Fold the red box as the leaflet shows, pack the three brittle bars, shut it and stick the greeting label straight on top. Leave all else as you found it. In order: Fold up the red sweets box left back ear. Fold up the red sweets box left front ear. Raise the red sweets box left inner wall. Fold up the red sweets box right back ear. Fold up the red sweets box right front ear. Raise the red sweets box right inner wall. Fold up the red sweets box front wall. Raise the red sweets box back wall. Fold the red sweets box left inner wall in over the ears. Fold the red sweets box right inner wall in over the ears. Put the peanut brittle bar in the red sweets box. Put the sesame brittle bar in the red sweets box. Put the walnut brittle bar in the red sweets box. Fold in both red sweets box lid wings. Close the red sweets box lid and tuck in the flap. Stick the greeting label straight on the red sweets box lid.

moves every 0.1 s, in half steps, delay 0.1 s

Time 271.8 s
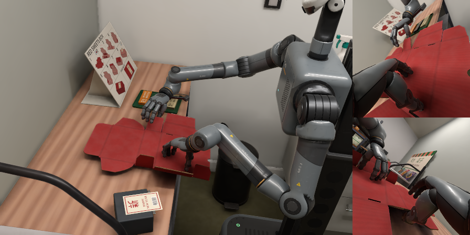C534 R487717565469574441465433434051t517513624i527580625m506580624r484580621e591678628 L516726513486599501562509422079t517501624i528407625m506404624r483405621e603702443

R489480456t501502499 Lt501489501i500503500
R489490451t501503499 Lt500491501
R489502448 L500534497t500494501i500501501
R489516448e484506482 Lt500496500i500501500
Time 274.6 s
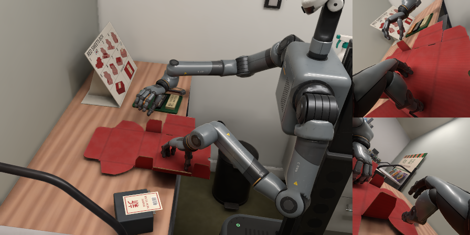C534 R479706569460568439463427442050t517513624i527580625m506580624r484580621e590678627 L515726514491600500563506422078t516502623i528408625m506406624r483405621e602702444

R488556478496500510500 L503532494499502513500
R487522473496496518500e485516466
R485506472496494521500
R483502469495494520500
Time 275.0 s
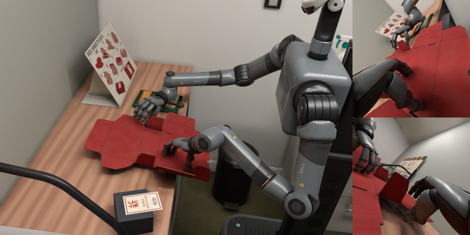C534 R477718565453561436472421445050t517513624i527580625m506580624r484580621e588685619 L516726513479598501561514422078t517501623i528407625m506405624r483405621e608702443

R477500458497496511500
R472498448500498506500
R482496463500496508500 L494532497497500486500
R497494486500494514500 L491532497495500473500
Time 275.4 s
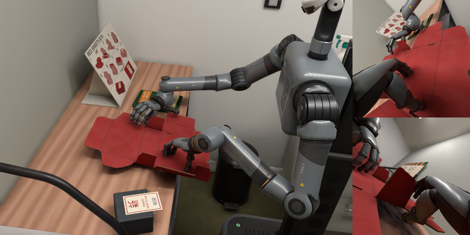C534 R474717556450555433481418446052t517512624i527580625m506580624r484580621e583686611 L516726513480598502562514422079t517501623i528407625m506405624r483405621e608702443

R504494496500492517500 L491534497494502469500
R507494496500492517500t500504500 L494534497492502470500
R508486497500492517500 L497534497494500477500
R511480497502492518500t500506500
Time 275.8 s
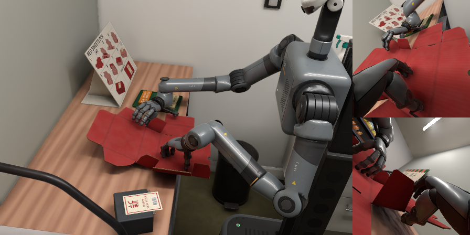C534 R475715555447550431493417445054t517510624i527580625m506580624r484580621e582687609 L515727513495600501563504422079t518502623i528407625m506406624r483405621e600702444

R513478498502492518500t500507500
R516478498503490517500t500507499
R525474497505488524500t499508499e513500518
R535470498506486531500t499508499
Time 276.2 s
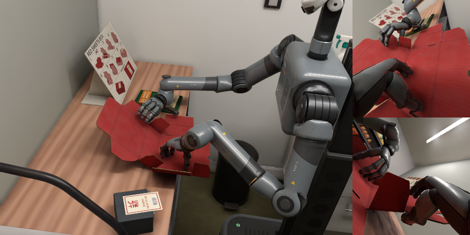C534 R480709554445542428511418444053t518511623i527580625m506580624r484580621e584688609 L514727514497600502563503423079t518502623i528408625m506406624r483405621e599702444

R542470497508486532500 L503534497491502492500
R548474496508486532500t498507500 Lt499499500
R551482494508484535500 Lm500499501
R551488494508484535500
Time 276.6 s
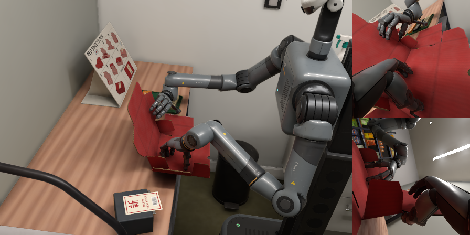C534 R490703554443531424537427443052t518512623i527580625m506580624r484580621e590690613 L514727514497600502563503422078t517501623i528408625m506406624r483405621e599702444

R545496494509486534500t498508500
R540502494510490530500
R518506495509494517500t500507500e510498510
R496508499e494494506
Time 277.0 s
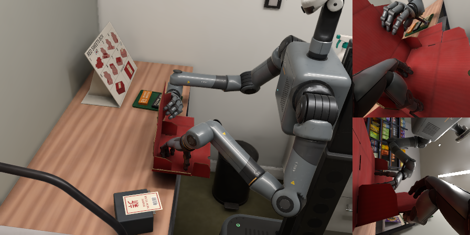C534 R499702553444522421557441443048t515515623i527580625m506580624r484580621e596692614 L514727514498600501563503422078t517502623i528408625m506406624r483405621e599702444

R473508502501502490500t501503501e483492500
R463510503501506482500
R458510503500506480500t501500501
R455514506500506477500t502499500
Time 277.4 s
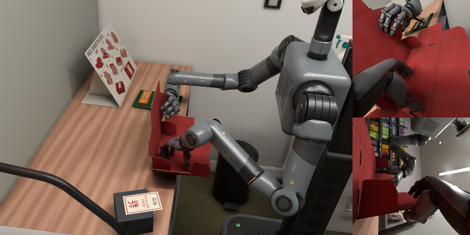C534 R496702553444525421555441442046t515518624i527580625m506580624r484580621e592690615 L514727514499600500563501422078t516501623i528408625m506406624r483405621e598702444

R448522522500510472500t502498500
R445530542501516465500
R457526564505514463500t501498500
R476516574508510466500
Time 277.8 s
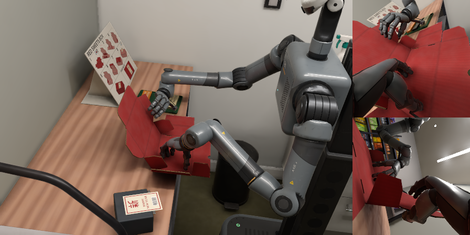C534 R486706560445538425535430438048t517516624i527580625m506580624r484580621e586687613 L514727514499600500563501422078t516501623i528407625m506406624r483405621e598702444

R488508550504506479500t500498499e500480525
hold
Rt499499500
R494504500501500499500
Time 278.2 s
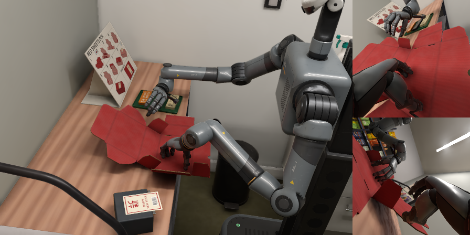C534 R484707569448546428524428436050t517514623i527580625m506580624r484580621e584683618 L515727514499600500563501422078t516501623i528407625m506406624r483405621e598702444

hold
hold
R517502503503500489500
R543502505507498479500
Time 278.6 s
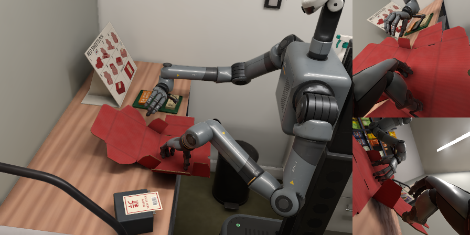C534 R484707569449548429523428435050t517514624i527580625m506580624r484580621e584682618 L514727514499600500563501422078t516501623i528407625m506406624r483405621e598702444

R567502509507496476500
R581502512507496476500
R588502513507496476500e577488553
R588502513507496476500e573478551
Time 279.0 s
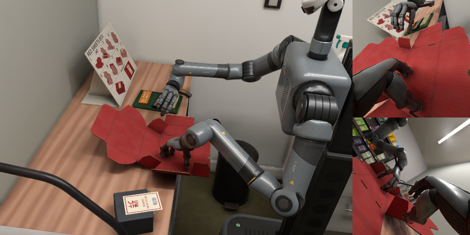C534 R501708571460560431512429431050t517514624i527580625m506580624r484580621e598683627 L515727514499600500563501422078t516501623i528407625m506406624r483405621e598702444

R586502511505496474500e569474544
R585502510505496474500e564470540
R586502511507496476500
R585506513508494474500
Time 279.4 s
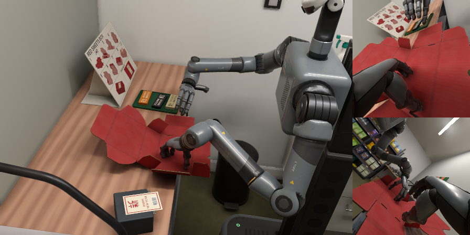C534 R522708573473570434500431427050t517514624i527580625m506580624r484580621e614677638 L514727514499600500563501422078t516501623i528407625m506406624r483405621e598702444

R579518510507494473500
R571534505507496476500
R547562498505498483500e521498501
R520586488503498489500e498522487
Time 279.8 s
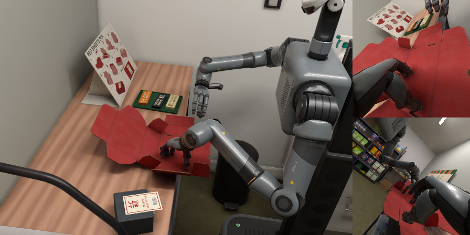C534 R540713575488577438491436423050t517514624i527580625m506580624r484580621e626670643 L515727514499600500563501422078t516501623i528407625m506406624r483405621e598702444

R504580465e487534479
R498556442e484534479
R492526439e484522485
R491498449
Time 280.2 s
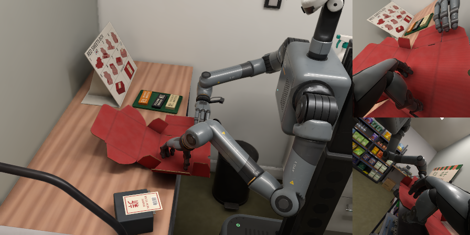C534 R542728566491578438489437423050t517514624i527580625m506580624r484580621e625676639 L515727514499600500563501422078t516501623i528407625m506406624r483405621e598702444

R490464468
R487438482
R486436480
R488450469
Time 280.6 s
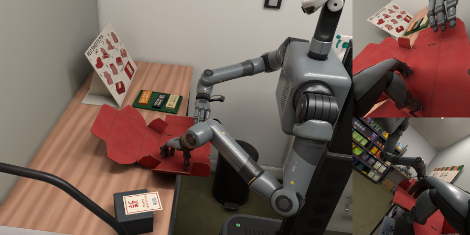C534 R541720560491578438489437423051t517513624i527580625m506580624r484580621e623676640 L515727514499600500563501422078t516501623i528407625m506406624r483405621e598702444

R491466458e483492506
R496482449e480498500
R498498445t501502499e480508492
R498512445t501503499
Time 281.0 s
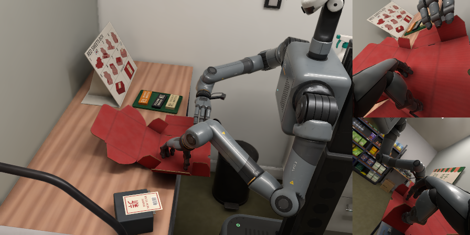C534 R540712550491578438489437423052t516512624i527580625m506580624r484580621e619674641 L514727514499600500563501422078t516501623i528407625m506406624r483405621e598702444

R496526449
R494536458
R492538470
R493534482
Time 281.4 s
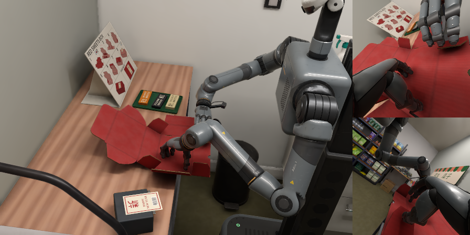C534 R540717539491578438489437423049t517514623i527580625m506580624r484580621e615678637 L515727514499600500563501422078t516501623i528407625m506406624r483405621e598702444

R494522492t500501501
R494510497t500500501
R494506500t500499501
Rt500498501
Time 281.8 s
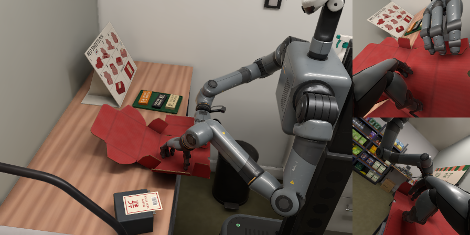C534 R539721538491578438489437423048t517516623i527580625m506580624r484580621e614681635 L515727514499600500563501422078t516501623i528407625m506406624r483405621e598702444

R494500500
R494478503t499497500
R494452509
R492430526t499497500e500462528
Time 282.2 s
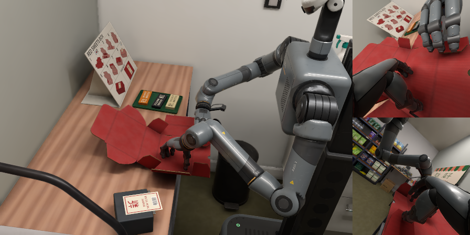C534 R539718538491578438489437423049t517515624i527580625m506580624r484580621e614680636 L515727514499600500563501422078t516501623i528407625m506406624r483405621e598702444

R488422544e505456532
R481432565t500500499e512460528
R479450580e516468521
R477478592t500501500e520478514
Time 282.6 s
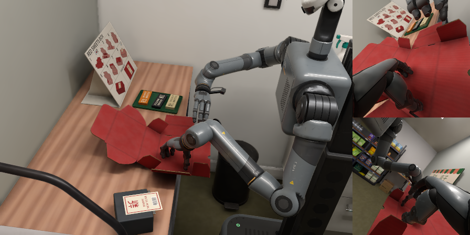C534 R537701549490578438489437423051t517513624i527580625m506580624r484580621e616671642 L515727514499600500563501422078t516501623i528407625m506406624r483405621e598702444

R480504598e521490507
R483520601e518496504
R486528601e513498501
R486530601e507498501
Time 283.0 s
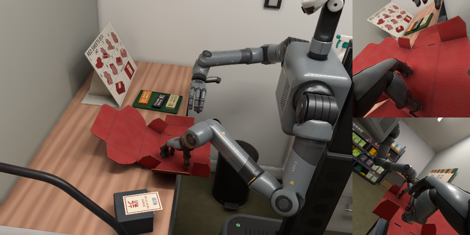C534 R535701568490578438489437423050t517513624i527580625m506580624r484580621e621668644 L515727514499600500563501422078t516501623i528407625m506406624r483405621e598702444

R485532599
R483540595
R483552584
R484576551e476522485
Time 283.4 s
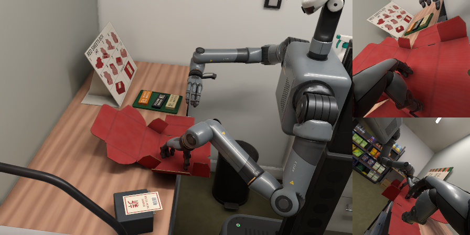C534 R533707590490577438489437423050t517513624i527580625m506580624r484580621e621668644 L515727514499600500563501422078t516501623i528407625m506406624r483405621e598702444

R483594517e471532478
R483586478e473538474
R482564449e480534475
R484530442e488520483
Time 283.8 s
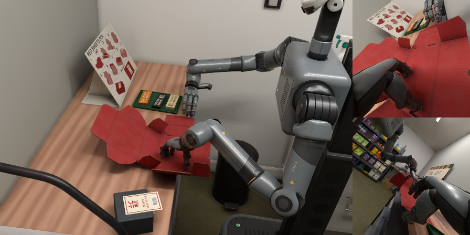C534 R530726593491577437489437423050t517513624i527580625m506580624r484580621e615675639 L514727514499600500563501422078t516501623i528407625m506406624r483405621e598702444

R489502448e497508494
R494476466e506494506
R495454482e509484514
R494446489
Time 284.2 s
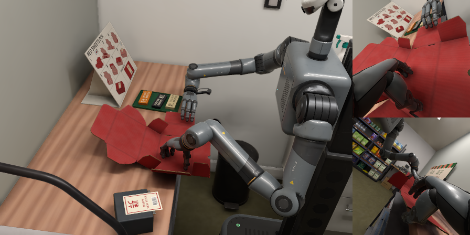C534 R528724584491578438489437423051t517513624i527580625m506580624r484580621e614677638 L514727514499600500563501422078t516501623i528407625m506406624r483405621e598702444

R494444486
R493432476
R491420463t500501499
R491422446e493476513
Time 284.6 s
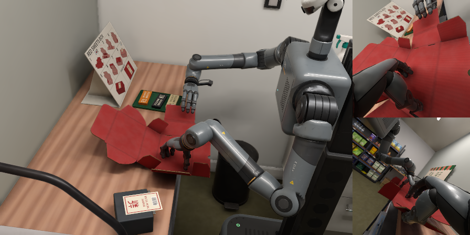C534 R528711580491578438489437423051t517513624i527580625m506580624r484580621e616673641 L514727514499600500563501422078t516501623i528407625m506406624r483405621e598702444

R491430435e485478510
R488444424t500502500e476488502
R486458422e473498496
R491478449t501503500e482502496
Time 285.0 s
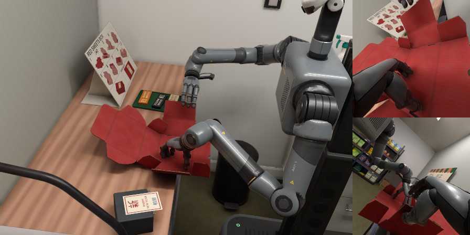C534 R526695564491578438489437423051t517512623i527580625m506580624r484580621e613669643 L515727514499600500563501422078t516501623i528407625m506406624r483405621e598702444

Re496502499
hold
hold
hold
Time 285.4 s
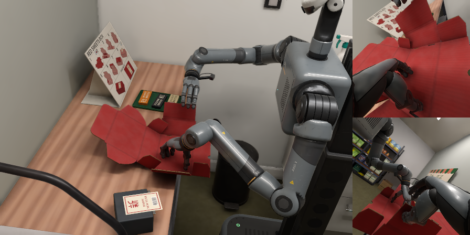C534 R526693560491578438489437423050t517513623i527580625m506580624r484580621e610669642 L515727514499600500563501422078t516501623i528407625m506406624r483405621e598702444

R520504503t500502501
R544506506
R552506509
R545506502e543482513
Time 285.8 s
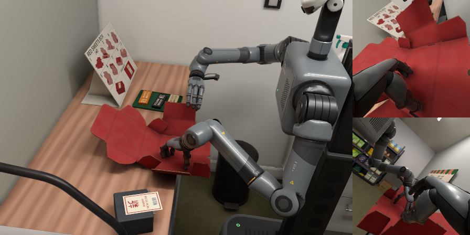C534 R533693561490578438489437423049t517514624i527580625m506580624r484580621e616668644 L515727514499600500563501422078t516501623i528407625m506406624r483405621e598702444

R519512469506504497500t500499500
R489520437510508496500
R461528434513510496500
R440536447514512497500
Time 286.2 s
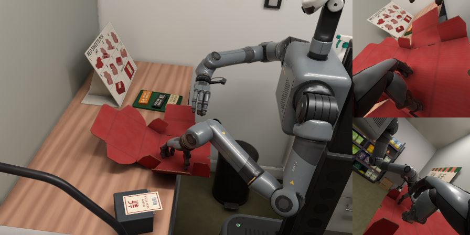C534 R536696553490581442485441421049t517514624i527580625m506580624r484580621e618665645 L515727514499600500563501422078t516501623i528407625m506405624r483405621e598702444

R427540460514512497500
R429540470514512497500t500497500i500502500m500503500r500503500
R449534481518518493500t500491500i501508500m500508500r499508500
R473526488520524488500t500486500i501513500m500513500r499513500
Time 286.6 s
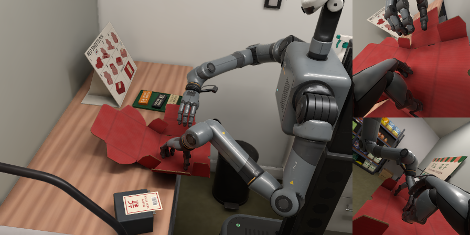C534 R524703545487586451478449417051t517514624i527580625m506581624r484581621e604668641 L515727514499600500563501422078t516501623i528407625m506406624r483405621e598702444

R484524490520526488500t500487500i501512500m500512500r499512500
R484530490521526487500m500507500
R484532488521526487500
R486534489520526488500
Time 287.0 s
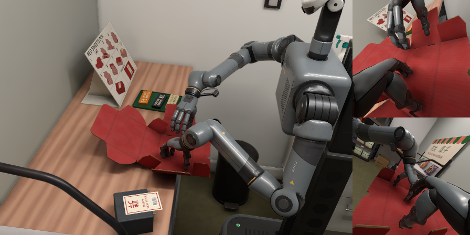C534 R520710543489594469456467417080t517498624i528594625m506595625r483595621e598665641 L515727514499600500563501422078t516501623i528407625m506405624r483405621e598702444

R489536492520526488500
R489536495521526487500
R491536494521526487500
R493534496521526487500
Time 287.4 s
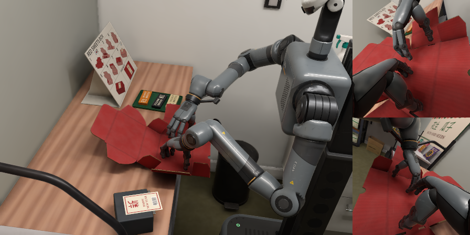C534 R519717542494599486437485424080t517498624i528595625m506595625r483595621e596673635 L515727514499600500563501422078t516501623i528407625m506405624r483405621e598702444

R493530499521526487500
R494524497520524488500
R494524497513514493500
R494530500
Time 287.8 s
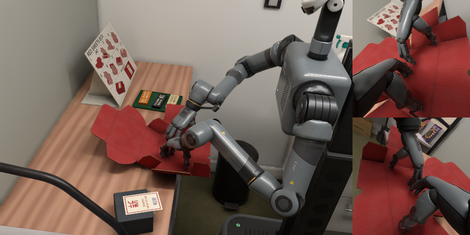C534 R518723542501600500424501436080t517498624i528595625m506595625r483595621e592679628 L515727514499600500563501422078t516501623i528407625m506405624r483405621e598702444

R496532501500500500500
R496532501
R497532503m500502501
R499530504t500502500i500499500m500501501
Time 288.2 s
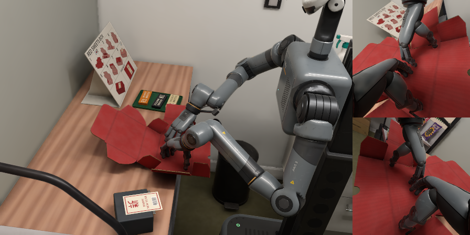C534 R518726541499600500423499436080t517497624i528594625m506593624r483595621e593680627 L515727513499600500563501422078t516500623i528406625m506405624r483405621e598702444

Rt500507501i500497500m500500501
Rt500510501i500495500m500499501
Rt500508501i500496500m500500501 L500530497t501494501i500502500m500502501r501507500
R499532504t500506501i500497501 L500510497t501482501i499509501m500506501
R499534504t500505500i500498500m500501501 L503488497499502496500t502467498i499518500m500510500
